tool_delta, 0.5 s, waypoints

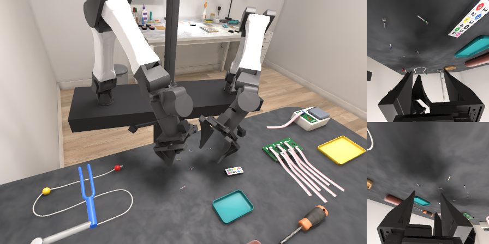R 11 478 408, 44 85 -28, 39 10 91, 62. L 133 469 428, -58 65 -50, 65 0 -76, 75. Camera 548, 6 63 77, 100 -9 0

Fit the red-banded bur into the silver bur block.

R508519491521487530509 L497502510502502501481
